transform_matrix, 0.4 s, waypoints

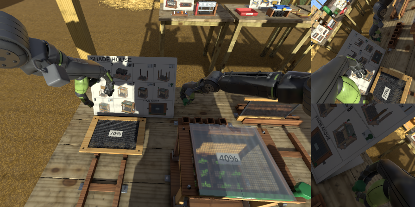R 619 -135 69, 1 0 -100, 86 50 1, 20, tips 16 29 124, 24 66 125, 7 63 125, -9 41 57, -22 41 51. L 384 177 317, 2 3 -100, -81 58 0, 44, tips 16 -17 124, 24 -76 125, 6 -76 125, -10 -40 66, -21 -39 60. Base. Head 2 48. Camera 103 4 608, 67 3 -74, 4 -100 0
right matrix: -0.503 0.864 0.011 0.619 0.864 0.503 0.002 -0.135 -0.004 0.010 -1.000 0.069; gripper: 0.020; thumb: 0.016 0.029 0.124; index: 0.024 0.066 0.125; middle: 0.007 0.063 0.125; ring: -0.009 0.041 0.057; little: -0.022 0.041 0.051
left matrix: -0.582 -0.813 0.017 0.384 -0.813 0.582 0.032 0.177 -0.036 0.005 -0.999 0.317; gripper: 0.044; thumb: 0.016 -0.017 0.124; index: 0.024 -0.076 0.125; middle: 0.006 -0.076 0.125; ring: -0.010 -0.040 0.066; little: -0.021 -0.039 0.060
base: 0.000 0.000 0.000
head: 0.041 0.833

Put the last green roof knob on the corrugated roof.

right matrix: -0.574 0.819 0.008 0.612 0.819 0.574 0.001 -0.142 -0.004 0.008 -1.000 0.093; gripper: 0.005; thumb: 0.017 0.048 0.118; index: 0.022 0.055 0.122; middle: 0.006 0.053 0.121; ring: -0.010 0.043 0.056; little: -0.021 0.041 0.051
left matrix: -0.582 -0.813 0.017 0.384 -0.812 0.582 0.033 0.177 -0.037 0.005 -0.999 0.317; thumb: 0.015 -0.017 0.124; ring: -0.010 -0.040 0.065
